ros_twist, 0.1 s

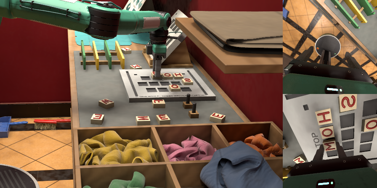R 691 -344 52, 0 0 -100, -36 -93 0, 41. L 359 83 284, 0 0 -100, 17 -99 0, 110. Base. Camera -250 -1805 636, 48 80 -37, 87 -50 4

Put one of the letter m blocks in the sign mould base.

right_twist: {linear: {x: -0.003, y: -0.003, z: -0.026}, angular: {x: 0.00, y: 0.00, z: 0.00}}
right_gripper: {position: 0.031}
left_twist: {linear: {x: 0.000, y: 0.000, z: 0.000}, angular: {x: 0.00, y: 0.00, z: 0.00}}
left_gripper: {position: 0.110}
cmd_vel: {linear: {x: 0.000, y: 0.000}, angular: {z: 0.00}}
